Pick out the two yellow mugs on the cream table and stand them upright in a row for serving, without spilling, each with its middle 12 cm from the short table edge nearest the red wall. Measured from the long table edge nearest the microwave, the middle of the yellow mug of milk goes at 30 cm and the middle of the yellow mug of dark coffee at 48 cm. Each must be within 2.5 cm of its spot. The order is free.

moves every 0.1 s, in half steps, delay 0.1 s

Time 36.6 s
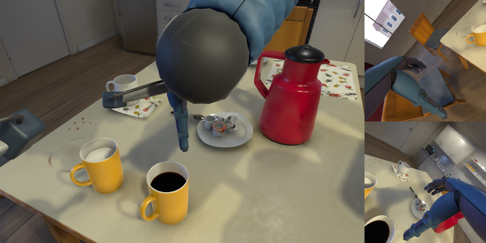C536 R501566344498595531494469595116t515473639i523611642m506611643r489611637e587473381 L448563269500600500590500456117t515527639i523389642m506389642r490388637e488568152

hold
hold
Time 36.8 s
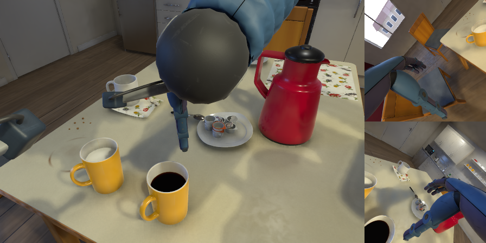C536 R501566344498595531494469595116t515473639i523611642m506611643r489611637e587473381 L448563269500600500590500456117t515527639i523389642m506389642r490388637e488568152

hold
hold
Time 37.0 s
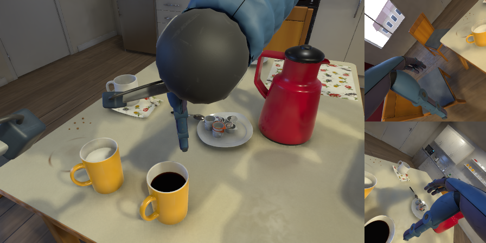C536 R501566344498595531494469595116t515473639i523611642m506611643r489611637e587473381 L448563269500600500590500456117t515527639i523389642m506389642r490388637e488568152

hold
hold
